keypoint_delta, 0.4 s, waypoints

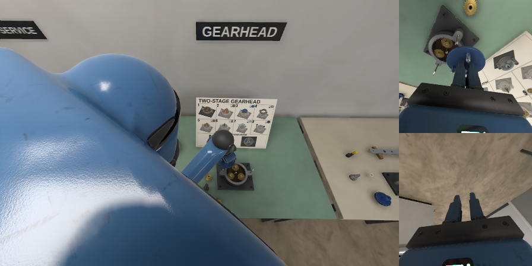R 640 760 -401, 33 93 -13, 68 -14 72, 22. L 129 697 314, 20 97 14, -46 -3 89, 9. Base. Head 52 57. Camera 852, 0 84 55, 100 0 0

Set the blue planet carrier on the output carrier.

R500500500 L543534461532494493521492507 B500500500
